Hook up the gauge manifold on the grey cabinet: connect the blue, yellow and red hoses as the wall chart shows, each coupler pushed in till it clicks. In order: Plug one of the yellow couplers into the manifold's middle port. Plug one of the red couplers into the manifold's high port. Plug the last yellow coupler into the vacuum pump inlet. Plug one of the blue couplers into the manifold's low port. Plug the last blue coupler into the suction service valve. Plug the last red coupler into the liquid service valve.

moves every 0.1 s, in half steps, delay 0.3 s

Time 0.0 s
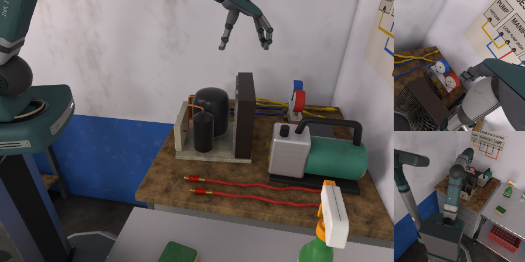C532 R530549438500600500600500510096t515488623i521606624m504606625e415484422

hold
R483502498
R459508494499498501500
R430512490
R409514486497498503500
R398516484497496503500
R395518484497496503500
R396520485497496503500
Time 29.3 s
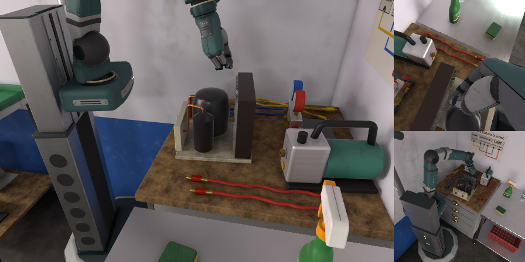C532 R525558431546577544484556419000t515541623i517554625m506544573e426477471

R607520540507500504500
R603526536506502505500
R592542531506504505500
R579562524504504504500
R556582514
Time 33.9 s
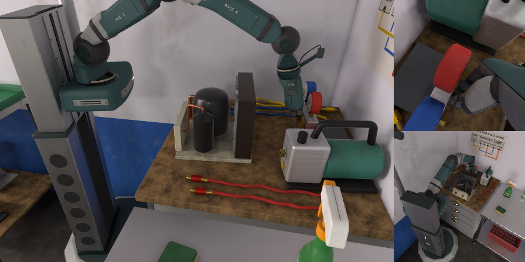C532 R577603445541575551485561422000t515537624i516558625m507543569e477508462

R510484575493464496500m500500502
R511484565493464496500t500499500m500500502
R516484556490464496500m500500502
R517486552490464496500m499500502
R517486552490464496500
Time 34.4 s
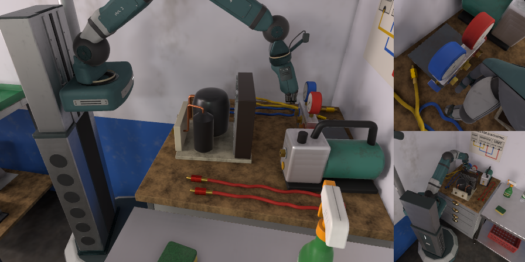C532 R576598466526578557513556418018t515524624i516570626m507544571e476505470

R516484553490464496500m500500501
R516484550490464493500
R516486548490464493500
R518488539490466493500
R518490528488466492500
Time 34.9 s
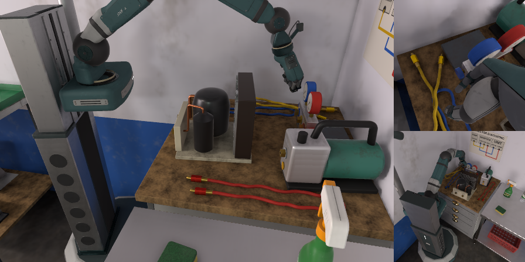C532 R580594479510582556541548423018t515524624i516570626m506543574e477506475

R519492515487466491500
R521496504486466492500
R521498498486468492500
R521498498484468491500
R521496498484468491500
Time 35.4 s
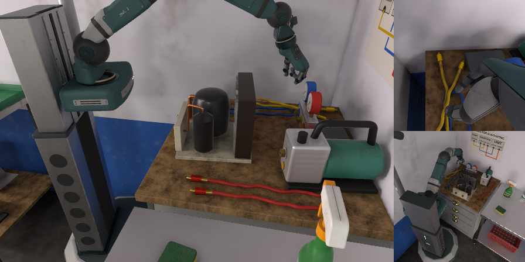C532 R584592486499588548567536435018t515524624i516570626m506543574e479509477

R520496499484468491500
R521498498483468489500
R518496498483468489500
R518496498483470489500
R520498499481470491500
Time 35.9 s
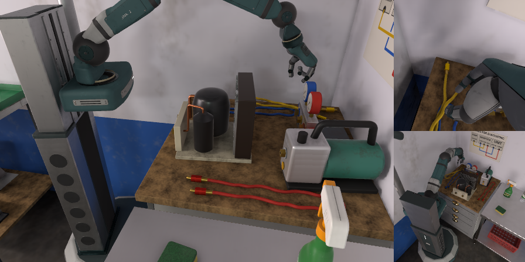C532 R590591485494594534586522454018t515524624i516570626m506543574e481512478

R520498499481470491500
R520498499481470491500
R518498498481470491500
R518500495480470489500
R517502491478470491500
